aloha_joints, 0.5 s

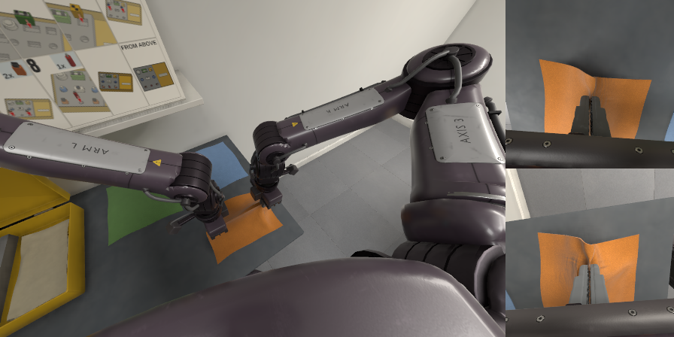R joints 108 35 -120 123 -66 2 70, 374 -126 64, 0 0 -100, -97 -24 0, 2. L joints 113 15 -121 123 -58 5 118, 332 41 63, 1 0 -100, 97 25 1, 2. Torso joints 654. Base. Head -15 52. Camera 128 -20 598, 59 -16 -79, -26 -97 0
[1.966, 0.259, -2.116, 2.155, -1.004, 0.082, 2.065, 0.02, 1.888, 0.608, -2.098, 2.139, -1.145, 0.038, 1.225, 0.02, 0.654, 0.000, 0.000, 0.000, -0.263, 0.906]

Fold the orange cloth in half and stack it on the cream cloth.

[2.085, 0.313, -2.015, 2.205, -1.069, 0.231, 2.092, 0.02, 2.022, 0.637, -2.032, 2.191, -1.218, 0.187, 1.257, 0.03, 0.654, 0.000, 0.000, 0.000, -0.261, 0.907]
